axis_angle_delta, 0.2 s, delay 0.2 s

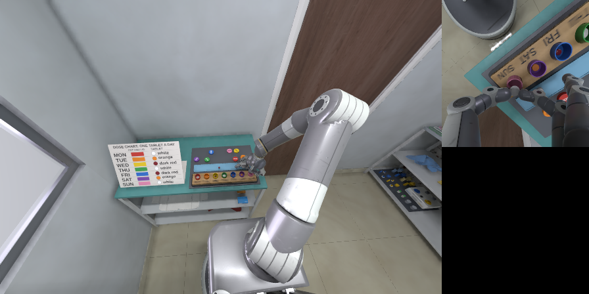R 513 -107 72, 5 5 -100, 66 75 8, 12, tips 0 -20 158, 30 100 174, 0 16 160, -30 101 173. Base. Camera 16 147 920, 65 -6 -76, -10 -100 0

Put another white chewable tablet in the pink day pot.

position: 0.0 0.2 -1.9; rotation: -0.78 0.63 -0.02 4.1; gripper: 0.9; thumb: 0.0 0.0 0.0; index: 0.0 0.0 -0.1; middle: 0.0 -0.1 0.0; ring: 0.0 0.0 0.0
base: 0.0 0.0 0.0
